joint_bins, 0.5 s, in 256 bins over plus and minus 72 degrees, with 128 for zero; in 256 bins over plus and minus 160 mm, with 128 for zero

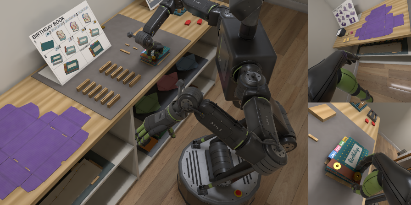R joints 93 51 -115 101 -94 105 -2, 394 -352 856, 0 -1 -100, -61 -79 1, 39, tips 14 20 124, 25 74 125, 7 74 126, -10 41 61, -22 40 54. L joints 89 88 -60 119 85 -83 31, 402 391 1098, 0 -1 -100, -100 0 0, 96, tips 15 12 123, 21 -106 124, 4 -106 125, -13 -107 122, -28 -104 102. Torso joints 398. Base. Camera 415 1070 1990, -1 -69 -73, -100 3 -2

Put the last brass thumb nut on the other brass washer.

134 129 126 130 132 130 128 103 128 128 128 128 127 128 128 128 128 128 126 131 128 128 129 128 128 128 128 128 128 128 255 128 128 128 128 128 128 128 128 128 128 128 128 128 128 128 127 128 128 128
